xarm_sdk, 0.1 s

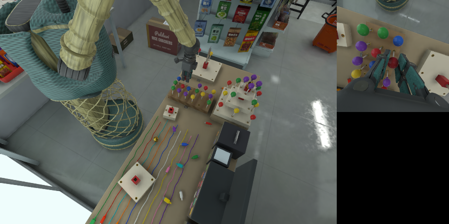R 649 -155 949, 0 -1 -100, 53 85 -1, 23. Base. Camera 456 -845 1704, 6 51 -86, 100 -9 2
arm.set_servo_cartesian([648.7, -154.8, 948.9, -179.6, 0.4, 148.3])
arm.set_gripper_position(178)
base.move(0.0, 0.0, 0.0)

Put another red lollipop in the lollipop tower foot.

arm.set_servo_cartesian([674.4, -149.6, 966.8, -179.6, 0.3, 148.3])
arm.set_gripper_position(151)
base.move(-0.1, 0.0, 0.0)
